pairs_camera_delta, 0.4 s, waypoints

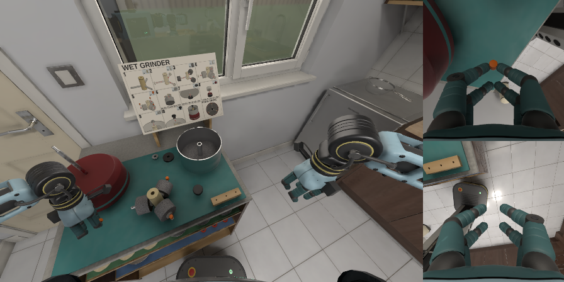R 253 147 414, 1 68 73, 98 -15 12, 21, tips 19 -19 131, 19 18 131, -19 18 131, -19 -18 131. L -388 271 453, -6 82 56, 72 43 -55, 9, tips 18 12 131, 19 -13 131, -19 -7 129, -19 9 130. Base. Camera 1443, 0 -68 -73

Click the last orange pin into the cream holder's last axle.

R: position x=+0 y=+0 z=+0 rotation rx=+0.1 ry=+0.0 rz=+0.0 grip=-1 thumb thumb_x=+0 thumb_y=-1 thumb_z=+0 index index_x=+0 index_y=+0 index_z=+0 middle middle_x=+0 middle_y=+0 middle_z=+0 ring ring_x=+0 ring_y=+0 ring_z=+0 | L: position x=+42 y=-28 z=+27 rotation rx=+25.7 ry=+21.2 rz=-15.1 grip=-9 thumb thumb_x=+0 thumb_y=-2 thumb_z=-1 index index_x=+0 index_y=+4 index_z=-1 middle middle_x=+0 middle_y=+0 middle_z=+0 ring ring_x=+0 ring_y=+1 ring_z=+0 | base forward=+0 left=+0 turn_left=+0.0
